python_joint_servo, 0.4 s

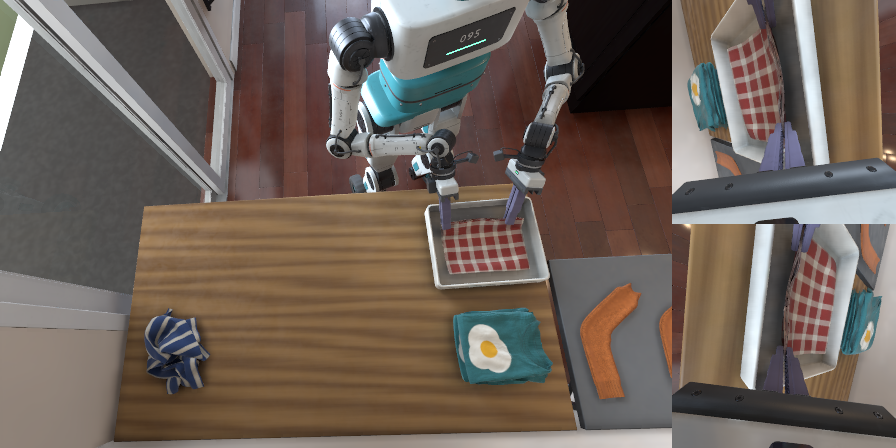R joints 8 14 -45 122 -16 -93 -31, 441 -107 837, 63 -8 -77, 74 -23 63, 4. L joints 22 28 -45 114 21 -70 -58, 498 71 836, 55 -31 -77, -74 24 -63, 4. Torso joints 396. Base. Camera 656 -465 1899, -30 5 -95, 36 93 -7
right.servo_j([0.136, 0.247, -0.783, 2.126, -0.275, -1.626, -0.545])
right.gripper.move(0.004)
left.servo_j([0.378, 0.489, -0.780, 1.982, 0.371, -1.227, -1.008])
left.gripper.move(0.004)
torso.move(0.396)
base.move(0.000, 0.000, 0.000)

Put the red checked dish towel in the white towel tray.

right.servo_j([0.152, 0.245, -0.770, 2.124, -0.259, -1.633, -0.557])
right.gripper.move(0.021)
left.servo_j([0.397, 0.480, -0.778, 1.971, 0.383, -1.236, -1.013])
left.gripper.move(0.022)
